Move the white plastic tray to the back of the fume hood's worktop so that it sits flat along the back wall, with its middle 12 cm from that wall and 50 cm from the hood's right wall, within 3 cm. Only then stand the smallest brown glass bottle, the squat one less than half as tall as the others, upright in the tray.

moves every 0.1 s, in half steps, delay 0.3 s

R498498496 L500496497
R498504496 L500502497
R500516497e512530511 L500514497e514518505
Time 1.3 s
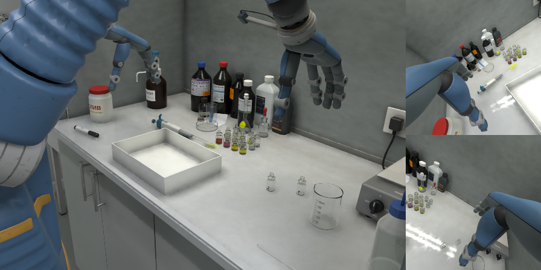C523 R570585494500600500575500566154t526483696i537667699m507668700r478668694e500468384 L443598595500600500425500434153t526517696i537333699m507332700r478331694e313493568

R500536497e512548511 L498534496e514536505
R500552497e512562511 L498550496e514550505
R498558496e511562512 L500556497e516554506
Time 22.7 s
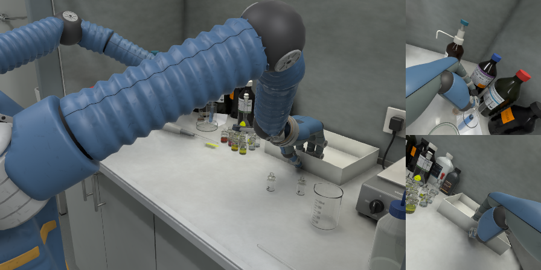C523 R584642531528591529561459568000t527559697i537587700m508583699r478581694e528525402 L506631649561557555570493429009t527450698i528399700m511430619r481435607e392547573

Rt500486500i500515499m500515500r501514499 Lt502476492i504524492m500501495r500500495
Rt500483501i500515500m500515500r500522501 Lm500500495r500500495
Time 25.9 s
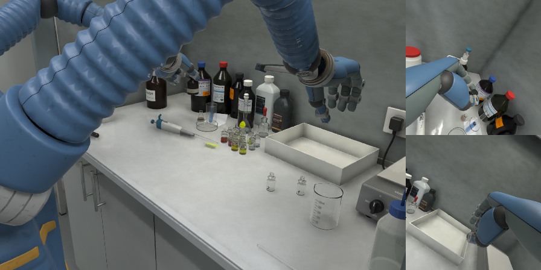C523 R596592510529590532561456566034t526545698i537605700m507605700r478605694e512494379 L493603636561557555570493429006t527447697i529401699m511428601r481431590e376526573

L497496500
R498496499
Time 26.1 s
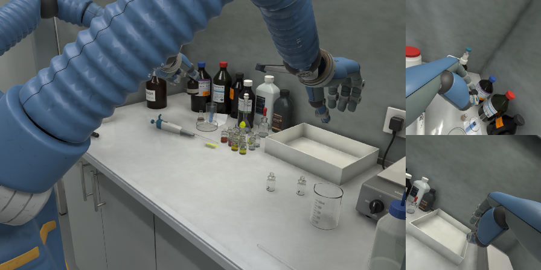C523 R596592510530590532561456566034t526545698i537605700m507605700r478605694e512494379 L493603636561557555570493429006t527447697i529401699m511428601r481431590e375526573

hold
hold
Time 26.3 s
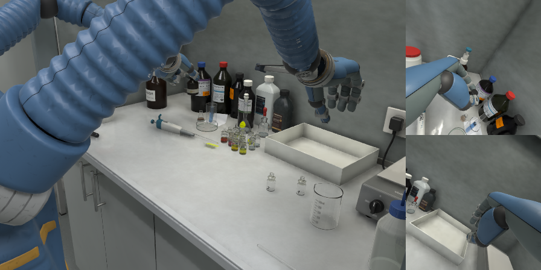C523 R595593510530590532561456566034t526545698i537605700m507605700r478605694e512494379 L493603636561557555570493429006t527447697i529401699m511428601r481431590e375526573

hold
hold
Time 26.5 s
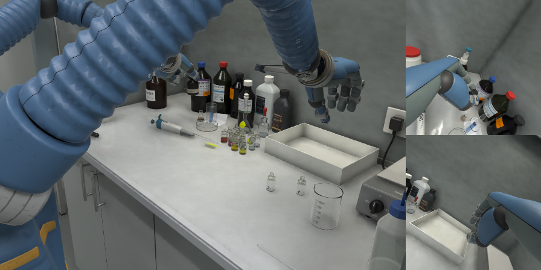C523 R595593510530590532561456566034t526545698i537605700m507605700r478605694e512494379 L493603637561557555570493429006t527447697i529401699m511428601r481431590e375526573

hold
L510496482500502500500
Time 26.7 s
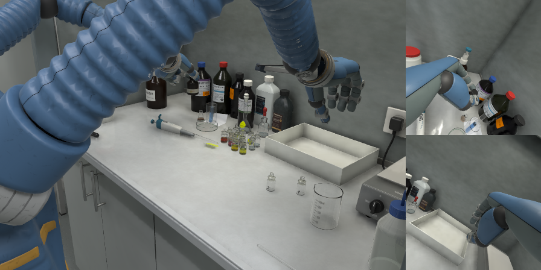C523 R595593510530590532561456566034t526545698i537605700m507605700r478605694e512494379 L493603637561557555570493429006t527447697i529401699m511428601r481431590e375526573

L523496464500506500500
L544494438500512500500
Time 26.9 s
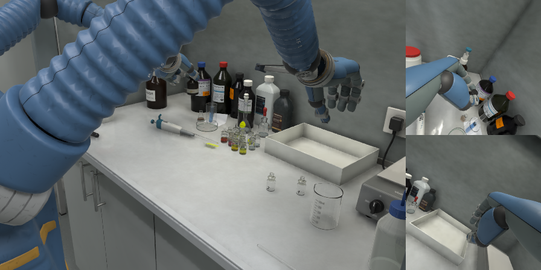C523 R595593510530590532561456566034t526545698i537605700m507605700r478605694e512494379 L493603637561557555570493429006t527447697i529401699m511428601r481431590e375526573

L558494418502514501500e547508483
L570492405502516501500
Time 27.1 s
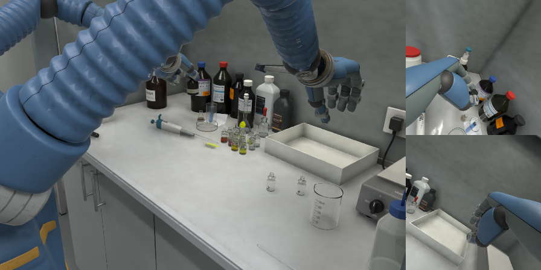C523 R595592510530590532561456566034t526545698i537605700m507605700r478605694e512494379 L495603634562557554569493428006t527447697i529401699m511428601r481431590e377526573

L573494399499518502500
L574492400500520500500
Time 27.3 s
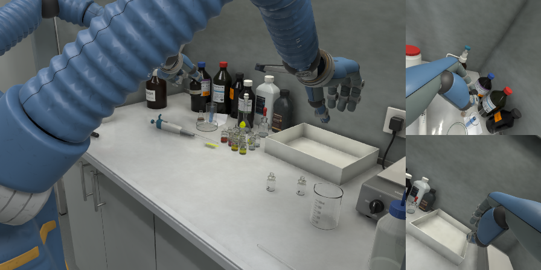C523 R595593510530590532561456566034t526545698i537605700m507605700r478605694e512494379 L499603629564557552567493426006t527447697i529401699m511428601r481431590e379525571

L574494400500520500500
L576494404498520499500
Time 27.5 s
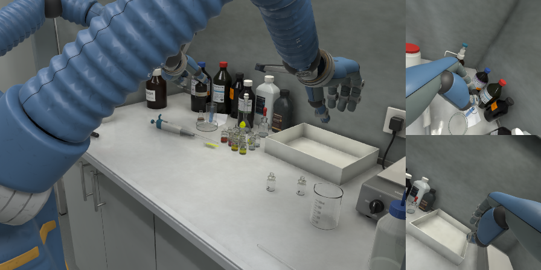C523 R595593510530590532561456566034t526545698i537605700m507605700r478605694e512493379 L507602618566557548562494422006t527447697i529401699m511428601r481431590e384525569

L580496406498520499500
L584498411498520499500e562520469
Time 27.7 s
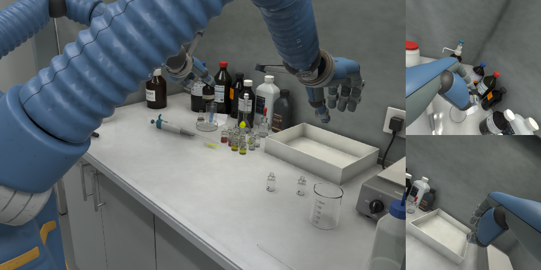C523 R596593510530590532561456566034t526545698i537605700m507605700r478605694e512494379 L513602611568558545559494419006t527447697i529401699m511428601r481431590e389524566

L588500412498520499500e563526468
L590502419500520500500
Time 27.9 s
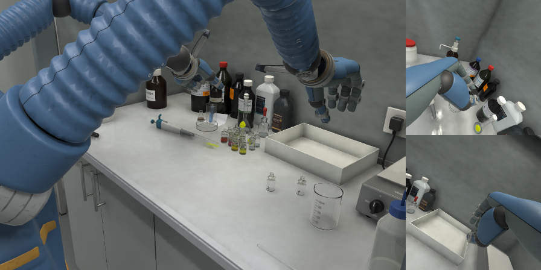C523 R596593510530590532561456566034t526545698i537605700m507605700r478605694e512494379 L520602602571558541554494416006t527447697i529401699m511428601r481431590e394524563

L591502423501520498500
L596504427500520497500
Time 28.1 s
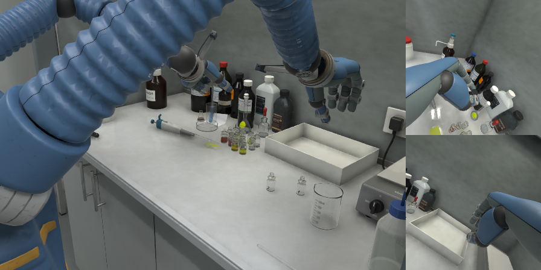C523 R596593510530590532561456566034t526545698i537605700m507605700r478605694e512494379 L528602593573558537549494413006t527447697i529401699m511428601r481431590e399525559

L599506430500520497500
L602508435500520497500
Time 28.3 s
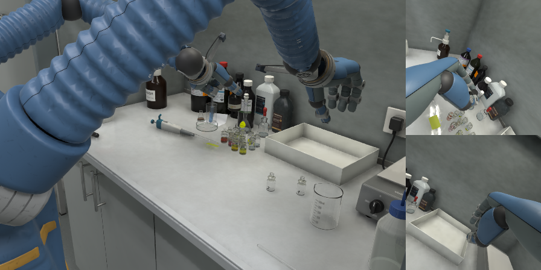C523 R596593510530590532561456566034t526545698i537605700m507605700r478605694e512494379 L540603584575558531542494410006t527447697i529401699m511428601r481431590e405527555

L604508439500518497500
L604510442500518497500
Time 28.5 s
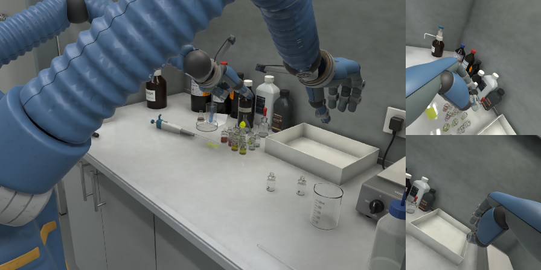C523 R596593510530590532561456566034t526545698i537605700m507605700r478605694e512493379 L547604578576558528538494408006t527447697i529401699m511428601r481431590e411529551

L605508444500518497500
L605510444501518498500
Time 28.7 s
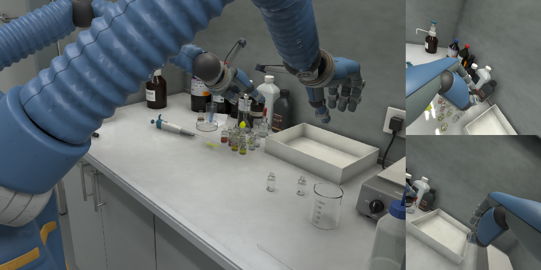C523 R596593510530590532561456566034t526545698i537605700m507605700r478605694e512493379 L557605572578558523533494406006t527447697i529401699m511428601r481431590e417532546

L606510446501518496500
L600516450501518496500
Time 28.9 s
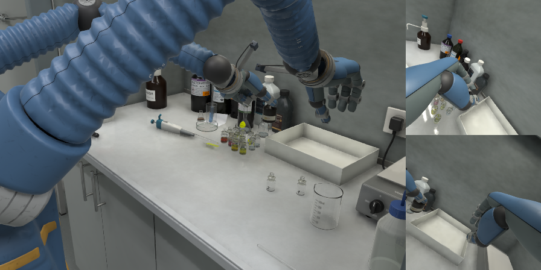C523 R596593510530590532561456566034t526545698i537605700m507605700r478605694e512493379 L570607565579559518527493404006t527447697i529401699m511428601r481431590e423536541

L591524454501516496500
L570536466501512496500
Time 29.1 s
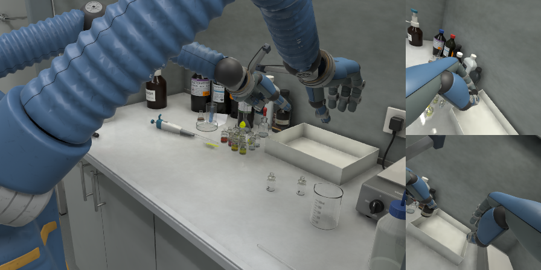C523 R596593510530590532561456566034t526545698i537605700m507605700r478605694e512493379 L580608559579559513521493403006t527447697i529401699m511428601r481431590e429541535

L550548477
L528552493502504494500
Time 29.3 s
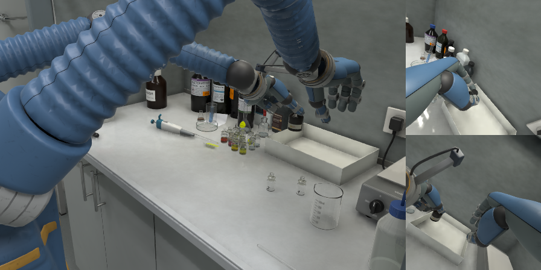C523 R596593510530590532561456566034t526545698i537605700m507605700r478605694e512493379 L587610556580559510517493402006t527447697i529401699m511428601r481431590e434547528

L514552499
L506550505
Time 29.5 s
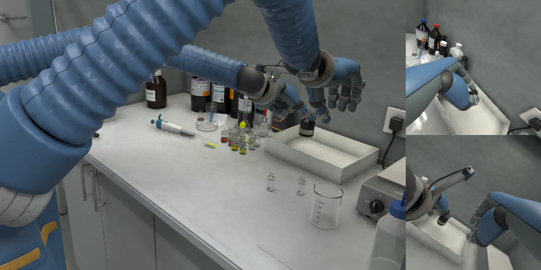C523 R596593510530590532561456566034t526545698i537605700m507605700r478605694e512493379 L595615551580560507514493401006t527447697i529401699m511428601r481431590e438553523

L503548503
L503544503
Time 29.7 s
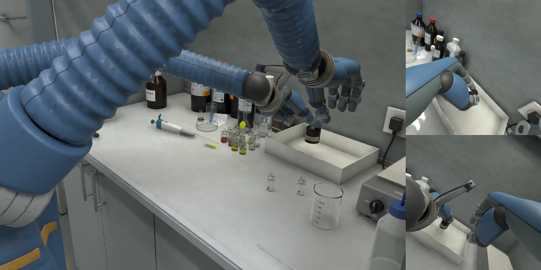C523 R596593510530590532561456566034t526545698i537605700m507605700r478605694e512493379 L597619551581559506513493401006t527447697i529401699m511428601r481431590e439558521

L500536503
L497522503
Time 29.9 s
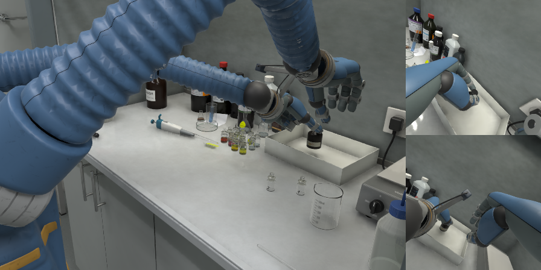C523 R596593510530590532561456566034t526545698i537605700m507605700r478605694e512493379 L599624551581558506512493401006t527447697i529401699m511428601r481431590e440562519

L493508502
hold
